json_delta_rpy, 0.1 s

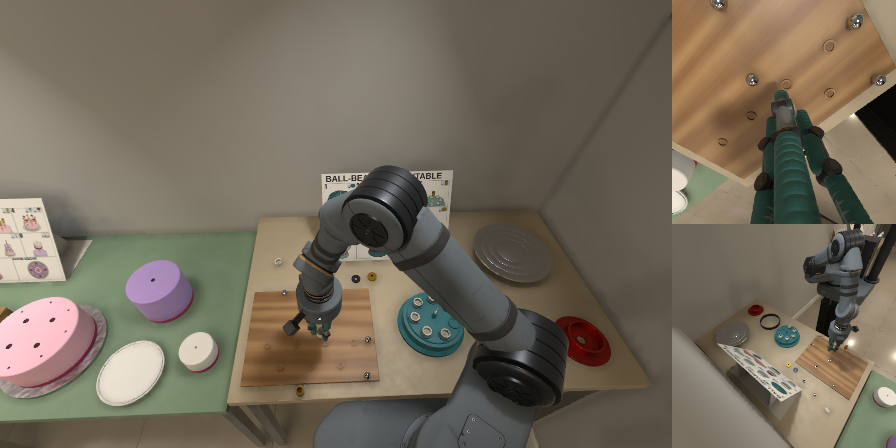R 376 193 95, 0 1 -100, 0 -100 -1, 23. Base. Camera 20 166 882, 68 -2 -73, -3 -100 0

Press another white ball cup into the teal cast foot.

{"arm": {"position": {"x": 1.5, "y": -22.8, "z": 2.7}, "grip": 0.11}}
